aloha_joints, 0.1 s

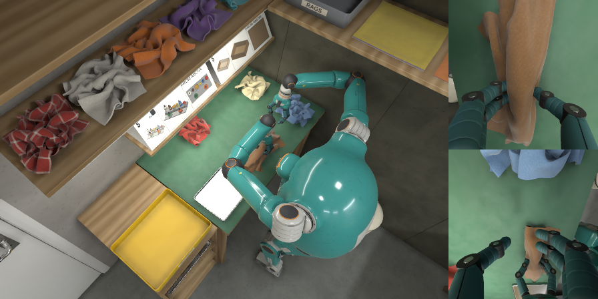R joints 41 80 -33 116 -89 81 42, 383 -311 103, 0 21 -98, -100 0 0, 40, tips 0 -29 146, 12 28 147, -12 28 147. L joints 83 4 -74 78 -110 88 90, 355 -151 29, 0 0 -100, 100 0 0, 29, tips 0 23 146, 12 -23 146, -12 -23 147. Torso joints 477. Base. Camera 11 637 1422, 30 -41 -86, -79 -61 1
[1.456, 0.063, -1.288, 1.367, -1.914, 1.543, 1.565, 0.23, 0.000, 0.023, 0.146, 0.012, -0.023, 0.146, -0.012, -0.023, 0.147, 0.711, 1.399, -0.576, 2.025, -1.547, 1.421, 0.735, 0.31, 0.000, -0.029, 0.146, 0.012, 0.028, 0.147, -0.012, 0.028, 0.147, 0.477, 0.000, 0.000, 0.000]

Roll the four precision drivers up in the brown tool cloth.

[1.456, 0.064, -1.287, 1.369, -1.910, 1.545, 1.564, 0.31, 0.000, 0.031, 0.146, 0.012, -0.027, 0.146, -0.012, -0.027, 0.147, 0.712, 1.398, -0.576, 2.025, -1.547, 1.421, 0.735, 0.31, 0.000, -0.029, 0.146, 0.012, 0.028, 0.147, -0.012, 0.028, 0.147, 0.477, 0.000, 0.000, 0.000]
